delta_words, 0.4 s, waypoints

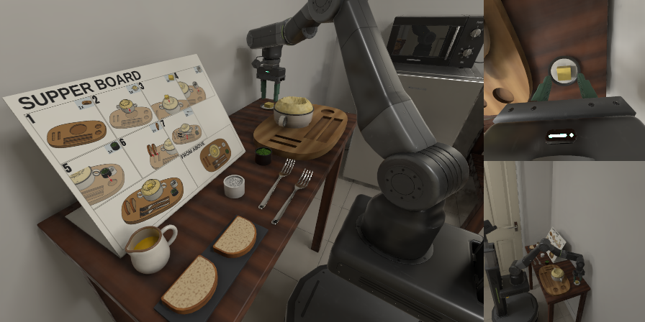R 111 318 992, 0 100 0, -75 0 66, 52. Base. Camera 365, -1 54 84, 100 2 0

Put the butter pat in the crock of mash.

R down 4 tipaway 0 close 10 B500500500
